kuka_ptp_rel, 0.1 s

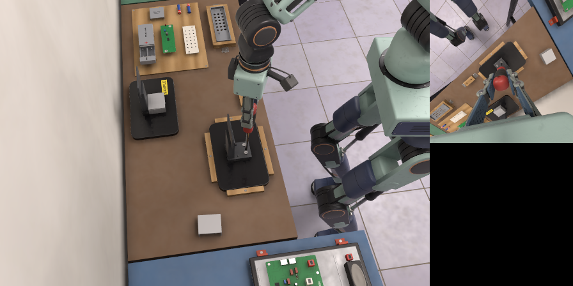R joints -22 19 -2 111 0 50 -144, 440 150 1013, 0 -1 -100, 28 96 -1, 31. Torso joints 386. Base. Camera 497 722 1809, 3 -52 -85, -100 -2 -2

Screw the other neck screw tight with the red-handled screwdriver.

PTP_REL {A1 0.03, A2 0.15, A3 0.03, A4 0.15, A5 0.00, A6 -0.31, A7 0.00}
GRIP(0.0)
